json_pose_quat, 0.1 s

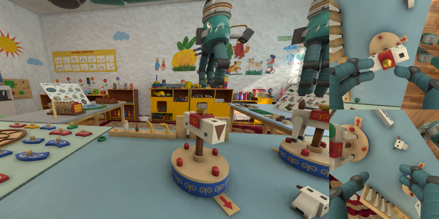R 499 -291 243, 0 0 -100, -76 65 0, 55, tips 0 -36 146, 12 35 147, -12 35 147. L 500 -72 243, 0 0 -100, -100 -4 0, 31, tips 0 25 130, 12 -24 131, -12 -24 130. Base. Head 6 12. Camera 192 10 250, 97 11 -21, 11 -99 0
{"right": {"position": [0.499, -0.291, 0.243], "rotation": [0.001, -0.417, 0.909, 0.001], "gripper": 0.055, "thumb": [0.000, -0.036, 0.146], "index": [0.012, 0.035, 0.147], "middle": [-0.012, 0.035, 0.147]}, "left": {"position": [0.500, -0.072, 0.243], "rotation": [0.000, 0.721, -0.693, 0.002], "gripper": 0.031, "thumb": [0.000, 0.025, 0.130], "index": [0.012, -0.024, 0.131], "middle": [-0.012, -0.024, 0.130]}, "base": [0.000, 0.000, 0.000], "head": [0.111, 0.209]}

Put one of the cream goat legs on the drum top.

{"right": {"position": [0.499, -0.291, 0.242]}, "left": {"position": [0.500, -0.072, 0.242], "rotation": [0.000, 0.721, -0.693, 0.001], "middle": [-0.012, -0.023, 0.131]}, "base": [0.000, -0.033, 0.047]}
